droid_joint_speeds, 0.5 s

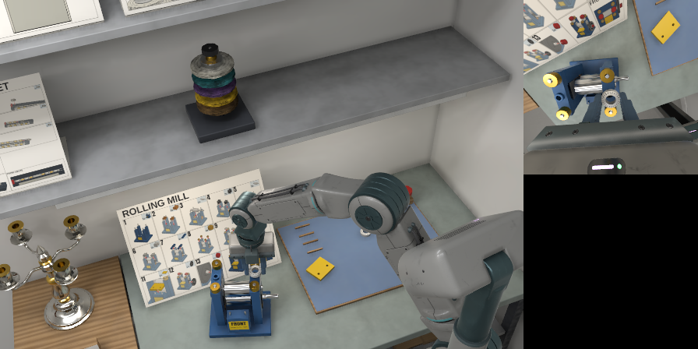R joints -31 32 9 92 -6 56 61, 490 331 196, 0 -1 -100, -32 -95 1, 32. Torso joints 580. Base. Camera -442 553 1417, 71 -20 -68, -33 -94 -6

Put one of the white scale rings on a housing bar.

[-0.01, 0.02, 0.00, -0.01, 0.00, -0.01, 0.01, 1.00, 0.000, 0.000, 0.000, 0.000]
